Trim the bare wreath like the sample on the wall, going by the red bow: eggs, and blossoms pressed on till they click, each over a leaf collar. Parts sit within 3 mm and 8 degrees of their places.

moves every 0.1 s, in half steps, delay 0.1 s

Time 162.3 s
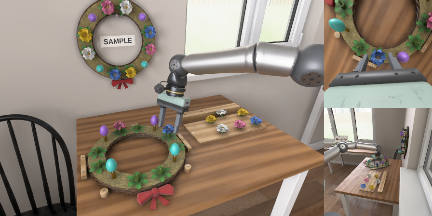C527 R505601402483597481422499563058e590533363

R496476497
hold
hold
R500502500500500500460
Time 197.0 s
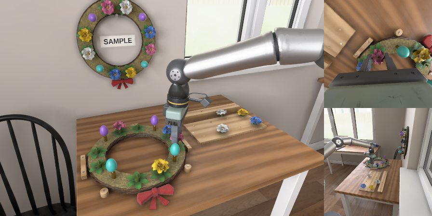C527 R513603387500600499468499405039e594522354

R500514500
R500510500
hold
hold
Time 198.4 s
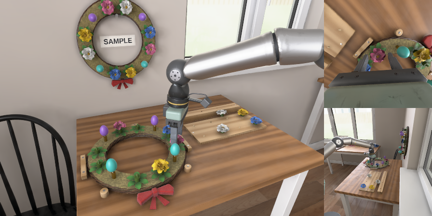C527 R513601387499600499468499405058e594521354

R500478500
hold
R501498502
R501500502499500498460
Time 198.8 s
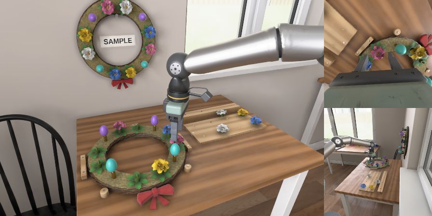C527 R513598387499600499468499405058e594520353

R500500500499500498460
R500500500500500500460
R500500500501500502475
hold
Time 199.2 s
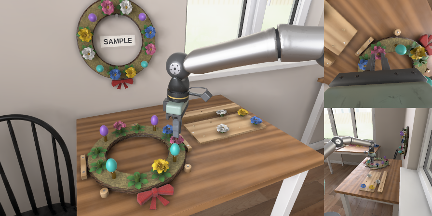C527 R513598387500600499468499405000e594521353

hold
hold
R500506500
R500514500
R500516500
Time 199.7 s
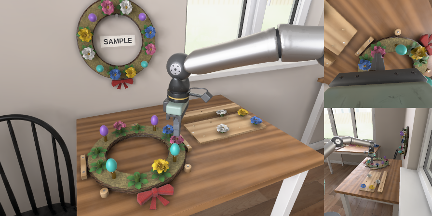C527 R513600387500600499468499405000e594521353

R500516500
R500520500
R500526500499500498500
hold
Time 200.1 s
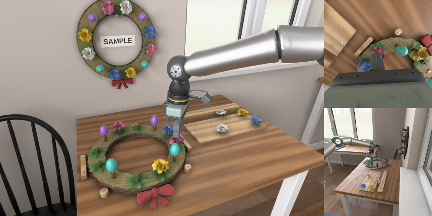C527 R512600387498600499468499405000e594521353

R502522499
R503512501
R503498501
R502486499
R500478500
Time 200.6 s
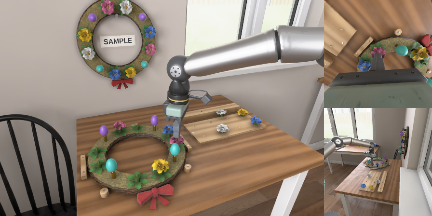C527 R513600387500600499468499405000e594521353

R500482500
hold
hold
hold
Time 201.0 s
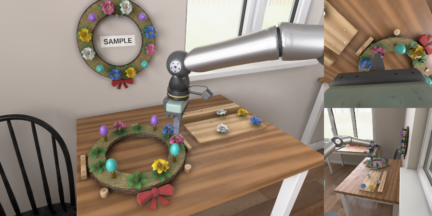C527 R513597387500600499468499405000e595520353

R514490511501496497540
R533480526505492491540
R559482549513482480540
R581492565516470470526
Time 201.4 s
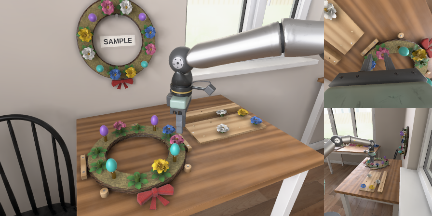C527 R518594391505600502472503404043e596518354

R594494574516466461500
R598498577517466456500
R595500576516466455500
R595500576513466454500
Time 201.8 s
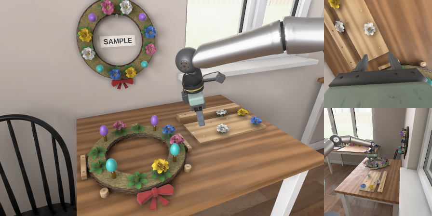C527 R541593409534592521505520402060e598516355

R598502577510468453500
R598502577508468452500e493508499
R598502577506470448500
R597504575503474447500
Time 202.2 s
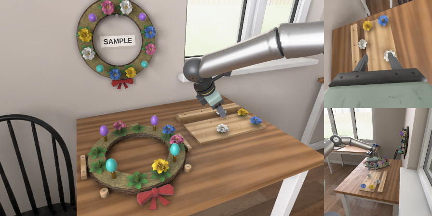C527 R562594426557574536535518408060e597517356

R596506578502478450500
R595508576501480453500
R583514566501484462500
R569518555501490475500
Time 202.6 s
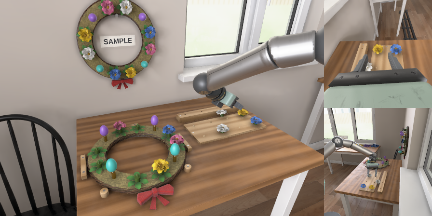C527 R581595440572553545551504414060e596520358

R547524537501496488500
R528528520
R510518506
hold
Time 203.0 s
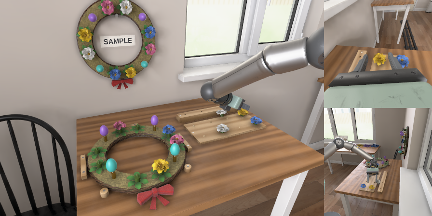C527 R590600447575547547553500415060e595523362

hold
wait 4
R508514503
R516528506
R520532508499500498500
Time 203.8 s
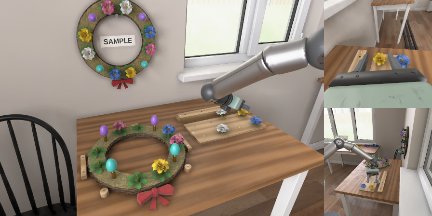C527 R590601447574547547554500416060e595523362

R518532509
R513530509
R511522508
R507512505
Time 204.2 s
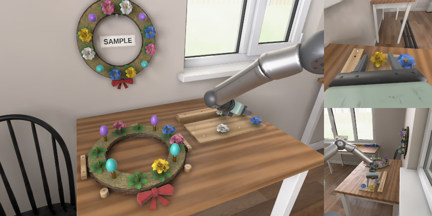C527 R594608449575547547554500416060e594526364

hold
hold
R499500498500500500478
hold
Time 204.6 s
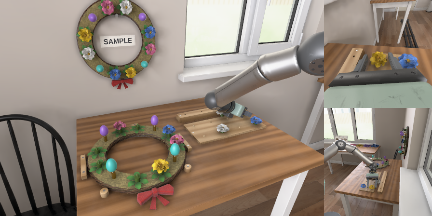C527 R595610450575547547554500416051e594527364

R500500500
hold
hold
hold
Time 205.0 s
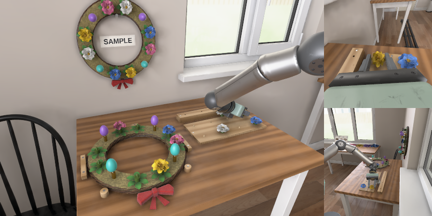C527 R595610450575547547554500416039e594527364

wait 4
R502500499500500500497
R502500499500500500496
R500500500500500500509
hold
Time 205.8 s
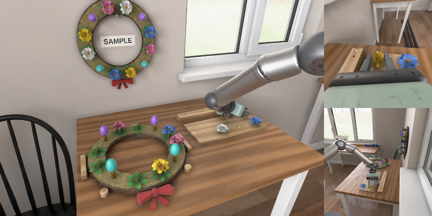C527 R595610450575547547554500416038e594527364

hold
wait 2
R500482500
R497464499
R486452494498498501500
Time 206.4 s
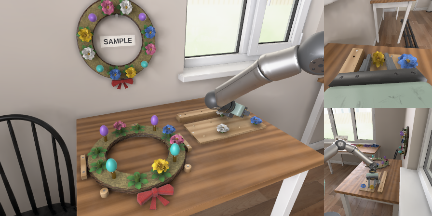C527 R595607450575547547554500416038e595525364

R469448486496494502500
R439452472489482505500
R410460462480468510500
R393468454477460511500
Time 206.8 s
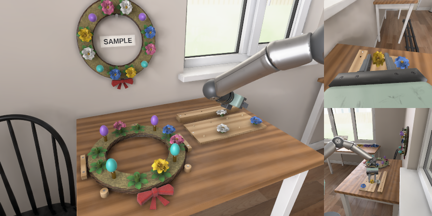C527 R585597445568552551562497422038e599517359

R390476452477456511500
R388484452478452511500
R385488452481448511500
R384492450481446511500
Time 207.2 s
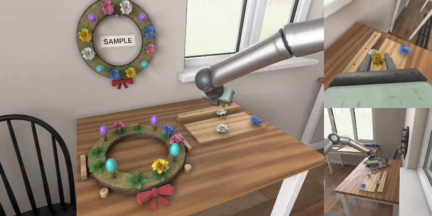C527 R563592436547565560583492445038e601512356

R386490449483446511500
R386492449487444511500
R384496450492444511500
R383496448495444512500
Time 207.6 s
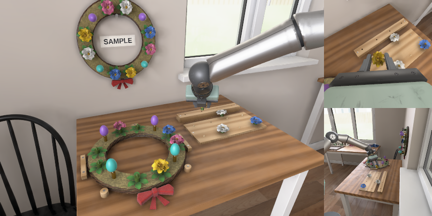C527 R534590424511576564599495489038e604509353

R383498448496442511500
R383498448501442511500
R383500448503442512500
R384500445506444513500
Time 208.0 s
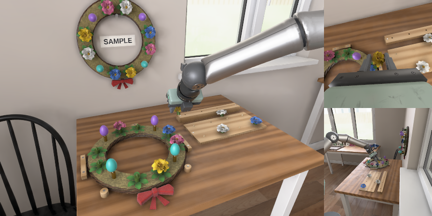C527 R512589414482577562596501527038e602510352

R384500445509446513500
R383502443511446514500
R384504445515446517500
R386508444515448517500
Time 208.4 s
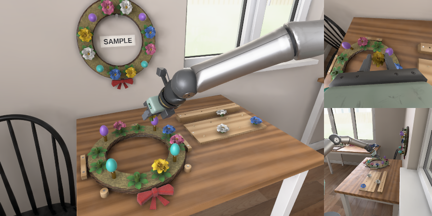C527 R486589402451570552577506564038e597516353

R388510443518452518500
R389512445520456517500
R390516444520460517500
R404524453514470515500
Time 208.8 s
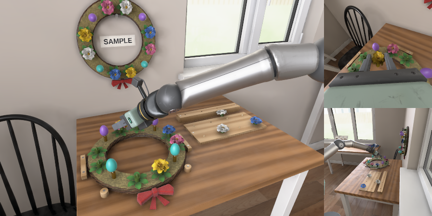C527 R461590389426556538547503588038e589530353

R421532461510480511500
R453536481505490506500
R480536496
R493520499
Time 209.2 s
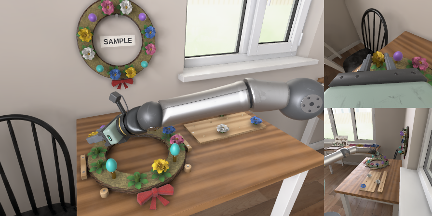C527 R444597381417548529532499595038e581555354

hold
hold
R501502502
hold
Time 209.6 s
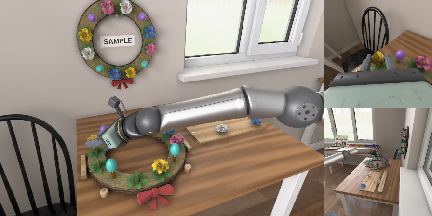C527 R443599381417547529532499595038e581556354

hold
hold
R503506501
R503512501
R500514500
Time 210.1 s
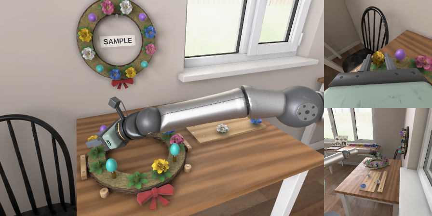C527 R443600381417547529532499595038e581556354

R500516500
R500514500
R500516500
R501514502500500500500
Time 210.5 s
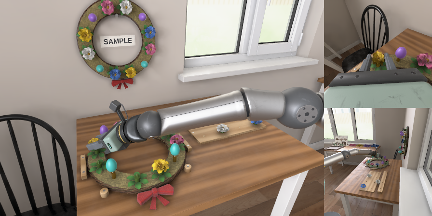C527 R443602381417547529532499595038e580557353

hold
hold
hold
hold
R501502502502500499519
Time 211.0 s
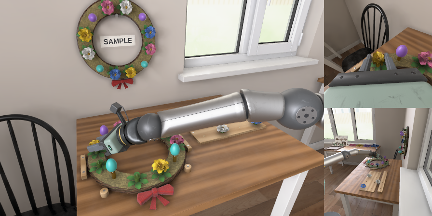C527 R443603381416547529532499595039e580557353

hold
hold
hold
R501490497
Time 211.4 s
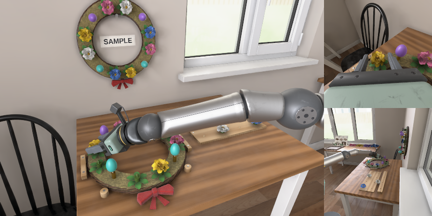C527 R444604381417547529532498595057e580557353

R504476498
R504466500
R504468500
R504478498
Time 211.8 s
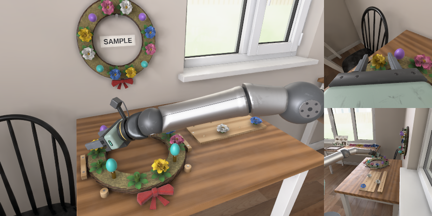C527 R444598381416547529532498595057e581552353

R502490499
hold
hold
R500500500500500500460
R500500500500500500460
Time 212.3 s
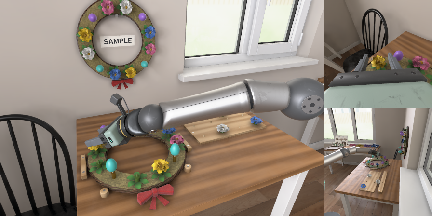C527 R445596381417547529532498595057e582551354

R500500500500500500460
R500500500500500500473
hold
hold
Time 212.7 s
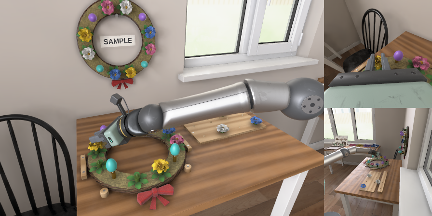C527 R445596381417547529532498595003e582551354

hold
hold
R500504500
R500512500
R500518500
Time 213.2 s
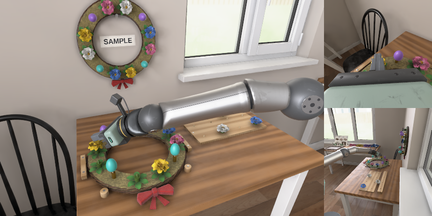C527 R445597381416547529532498595000e582551353

R500518500
R500522500
R502528499499500498500
R503532496
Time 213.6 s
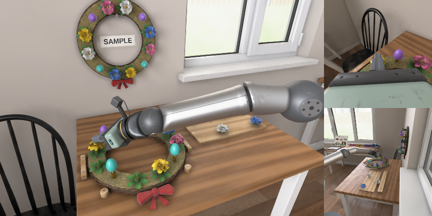C527 R444598381416545529532499595000e581552353

hold
R504522498
R503506496
R503492496
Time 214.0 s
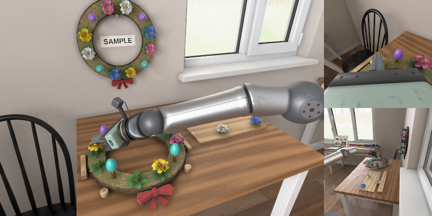C527 R444599381415545529532499595000e581552352

R504480498
R503476501
hold
R500500500
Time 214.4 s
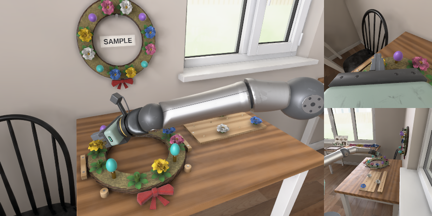C527 R445595381416547529532499595000e582550354

hold
hold
R514486502500500500540
R534472506497502499540
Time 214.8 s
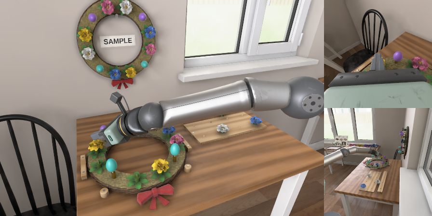C527 R445595381417547529532499595000e582550354

R563466520493506495540
R587478537490510489520
R600484549488514488500
R603490552484516486500
